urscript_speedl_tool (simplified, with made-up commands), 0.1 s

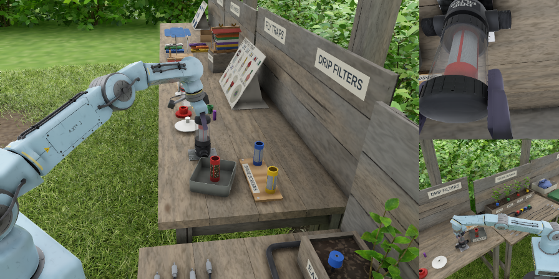R -29 530 1093, 20 98 5, -26 1 96, 56. Camera 669, 0 49 87, 100 -1 0

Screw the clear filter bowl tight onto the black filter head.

speedl(in_tool([0.031, 0.019, -0.007, -0.20, -0.04, -1.07]), a=5)
rq_move(10)
